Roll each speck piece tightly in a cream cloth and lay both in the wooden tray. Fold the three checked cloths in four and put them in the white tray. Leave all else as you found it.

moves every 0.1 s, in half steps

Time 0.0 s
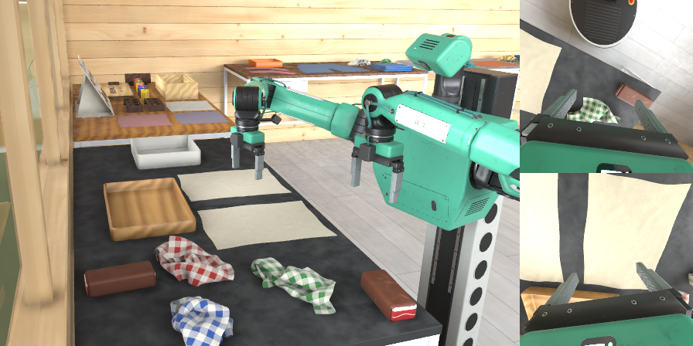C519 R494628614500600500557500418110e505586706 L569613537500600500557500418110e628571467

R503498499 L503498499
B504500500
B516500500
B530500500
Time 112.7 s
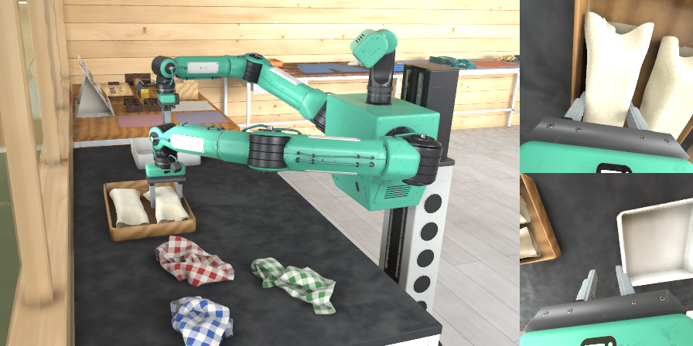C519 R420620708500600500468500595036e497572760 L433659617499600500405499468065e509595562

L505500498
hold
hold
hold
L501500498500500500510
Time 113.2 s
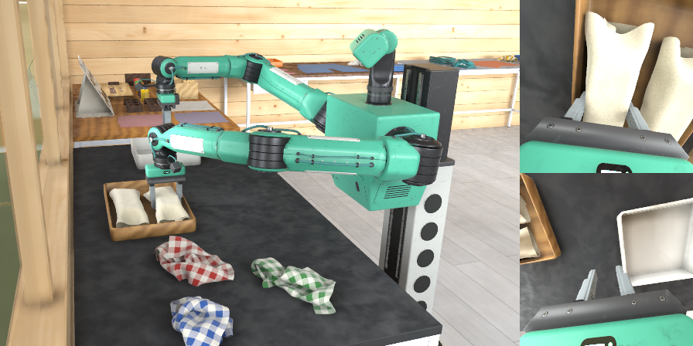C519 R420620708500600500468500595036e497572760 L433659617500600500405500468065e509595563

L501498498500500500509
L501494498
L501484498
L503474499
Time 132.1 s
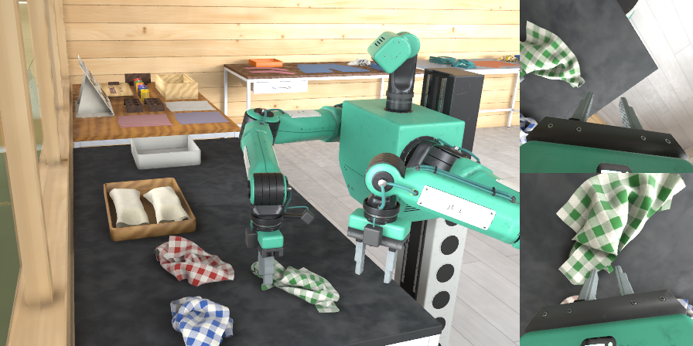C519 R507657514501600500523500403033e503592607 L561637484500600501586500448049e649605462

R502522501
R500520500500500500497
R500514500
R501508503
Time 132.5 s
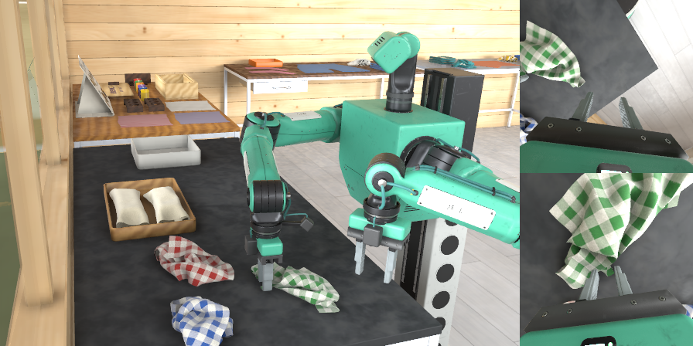C519 R507660513501600500523500403030e503595606 L561637484500600501586500448049e649605462

hold
R500504500499500502490
R500504500
R502504501499500502490
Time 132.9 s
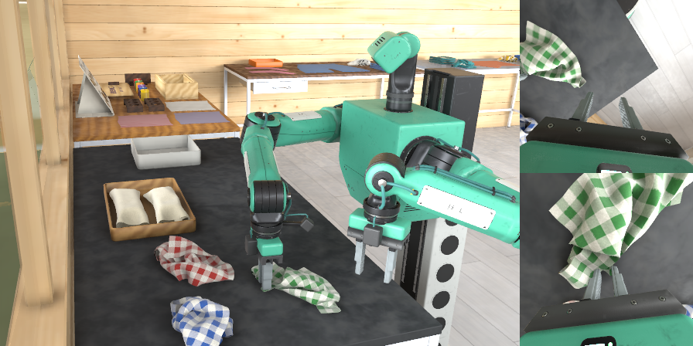C519 R507660514500600501523501403011e503595606 L561637484500600501586500448049e649605462

hold
R502504501498500499495
R502504501498500499495
hold
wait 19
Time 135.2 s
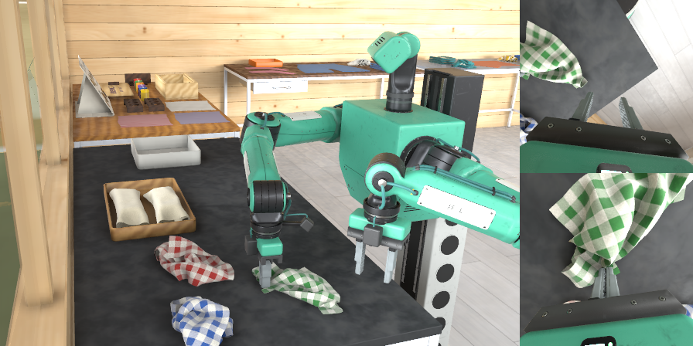C519 R507660514500600501523500403003e503595606 L561637484500600501586500448049e649605462

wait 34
R502504501500498500504
hold
R502500501499500502508
R502496501
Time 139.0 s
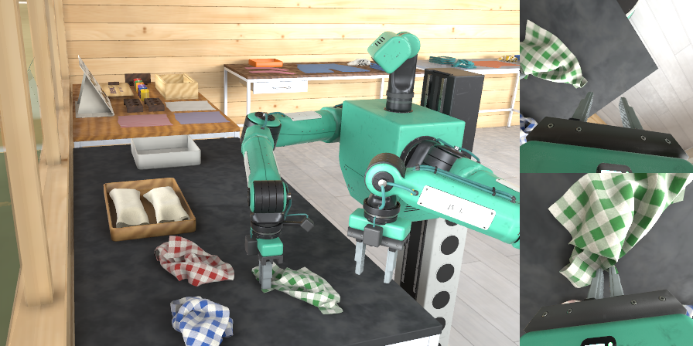C519 R507660513500600501524501403011e504595606 L561637484500600501586500448049e649605462

R500484504498500499503
R502468505498500499500
R501450507
R500438509 L503498504
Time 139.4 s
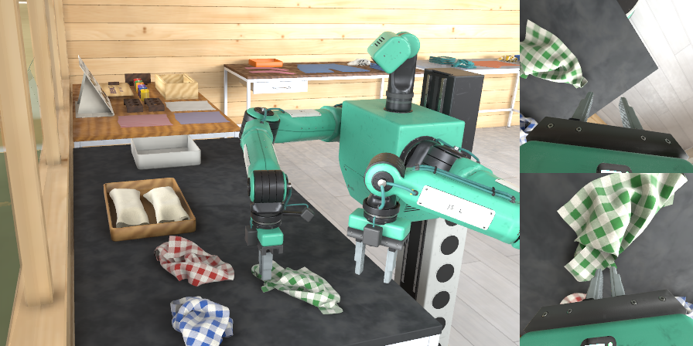C519 R507653514500600500524500403014e503592607 L561637484500600501586500448049e648605462

R496436523500504500507
R494440544500514500500
R488446571500524500505
R485450592500532500500e453452579
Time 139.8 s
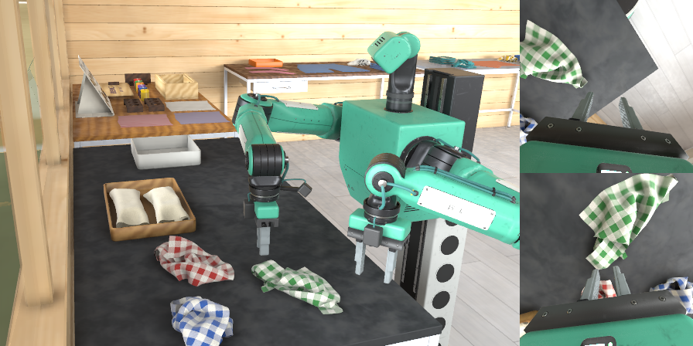C519 R505641524500600500512500401026e498584615 L561638484500600501586500448049e649605462

R484458603500536500504
R484466610500536500500
R486474611501536498500
R485480613501534498500
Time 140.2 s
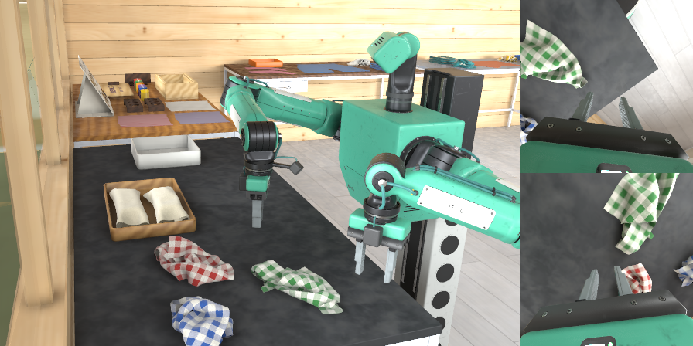C519 R502635546500600499486499401030e488575636 L562637484500600501586500448049e649605462

R487484614501534498505
R487486614501532498500e477478604
R489486615503530499500e484478603
R487488614503530499500e490482604
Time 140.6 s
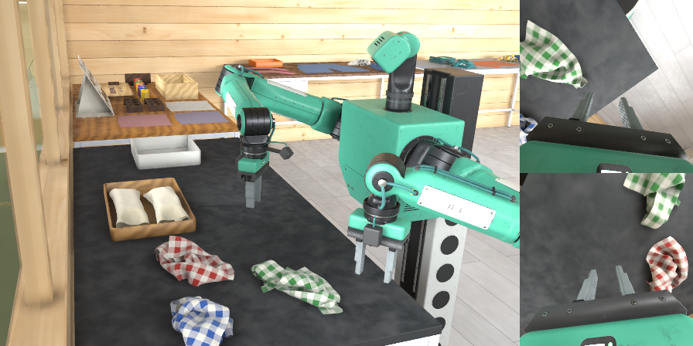C519 R499632569500600500465500406035e483570658 L561637484500600501586500448049e649605462

R487490614501530498503
R487490614500528500500
R489492615502526501500
R490494616503526499500e510498609
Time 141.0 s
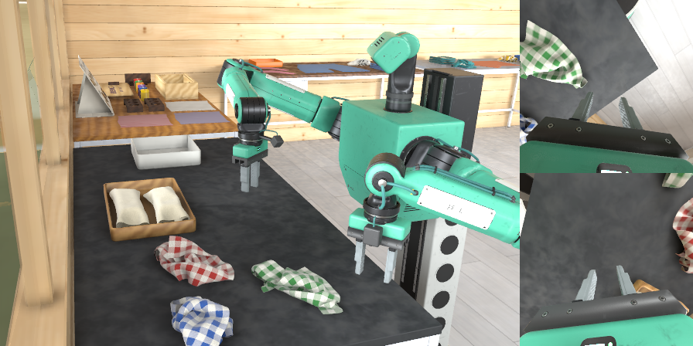C519 R496630593500600500447499415038e482568682 L561637484500600501586500448049e649606462

R491496611501524498500e516500607
R491496603501522498500e519504602
R493498583500518500500
R495500559502512501500
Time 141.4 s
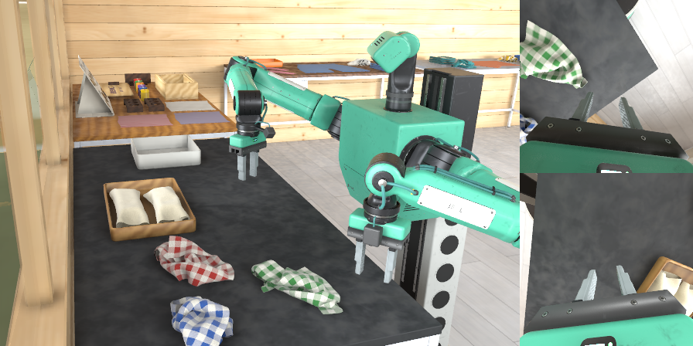C519 R494630610500600499436499423038e486569703 L562637484500600501586500448049e649605462

R498500533503506499500
hold
hold
hold
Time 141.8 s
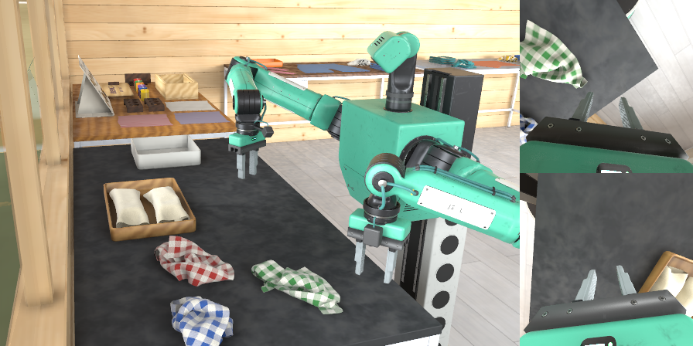C519 R494630614501600500434501425038e487570707 L561638484500600501586500448049e649605462

hold
L492498507497502501500
L479498513497504501494
L456500526500508500500
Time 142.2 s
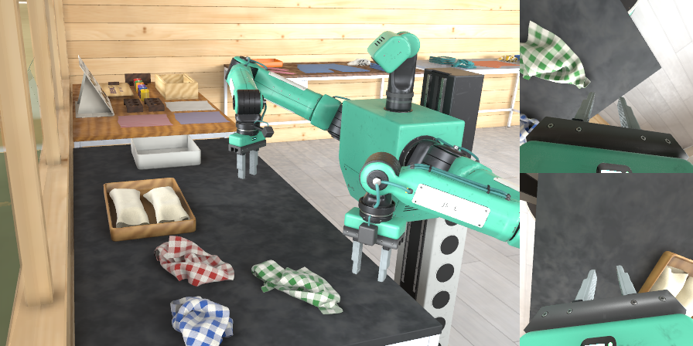C519 R494630614500600500434501425038e487570707 L558638485500600500585500447043e647604461

L435502535500512500493
L418506541500514500500e407448482
L410508546500514500494e396444486
L407508547500514500500
